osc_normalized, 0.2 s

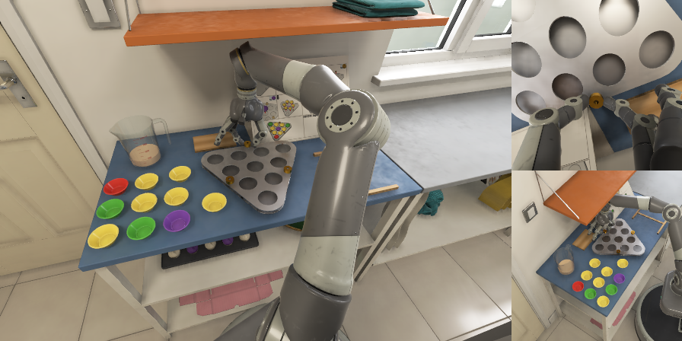R 629 -222 808, 1 1 -100, 67 74 2, 22, tips 0 -25 176, 30 105 171, 0 21 177, -30 105 171. Base. Head -31 42. Camera 11 114 1300, 63 -38 -67, -52 -86 0

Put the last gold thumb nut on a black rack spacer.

[-0.001, -0.001, 0.002, -0.003, 0.001, -0.047, 0.91, 0.000, 0.007, 0.000, 0.000, -0.034, 0.012, 0.000, -0.013, 0.000, 0.000, -0.028, 0.012, 0.000, 0.000, 0.000, 0.000, 0.000]
